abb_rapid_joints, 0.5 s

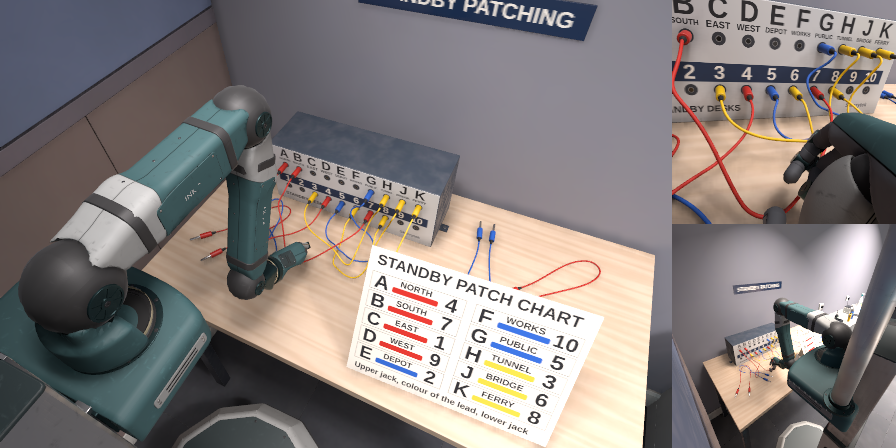R joints 5 80 123 -75 45, 483 0 47, 42 39 -82, 77 -63 10, 14, tips 17 26 106, 17 67 107, 6 43 74. Torso joints 792. Base. Camera -69 -433 963, 58 30 -76, 42 -91 -5
MoveAbsJ [4.6,79.5,122.6,-75.5,44.9], vmax, fine, tool0;
g_MoveTo 14.5;
Set_thumb [17.4,25.8,106.4];
Set_index [17.4,67.4,107.4];
Set_middle [6.3,43.2,73.7];
Set_torso [792.4];
Set_base [0.0,0.0,0.0];

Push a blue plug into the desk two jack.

MoveAbsJ [5.5,81.4,122.2,-78.0,49.0], vmax, fine, tool0;
g_MoveTo 14.3;
Set_thumb [17.4,26.0,106.4];
Set_index [17.4,67.7,107.5];
Set_middle [6.3,43.2,73.8];
Set_base [0.2,0.0,0.0];
